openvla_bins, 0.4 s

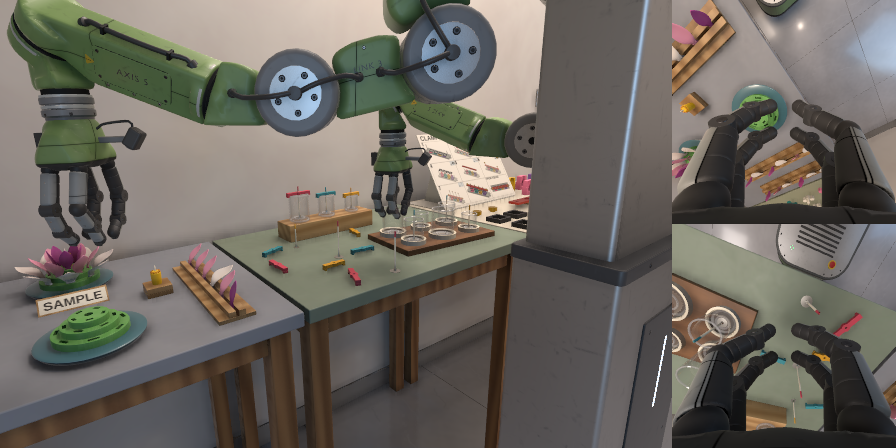R 133 -31 952, 4 96 26, -57 24 -78, 17, tips 18 -16 146, 18 16 146, -18 16 146, -18 -16 146. L -331 11 558, 4 97 25, -5 26 -97, 16, tips 18 16 146, 18 -16 146, -18 -16 146, -18 16 146. Base. Camera 1149, -4 -97 -26

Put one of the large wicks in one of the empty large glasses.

114 143 101 128 104 122 33 128 128 128 128 128 128 128 128 128 128 128 128 128 128 128 128 128 128 32 128 128 128 128 128 128 128 128 128 128 128 128 128 128 128
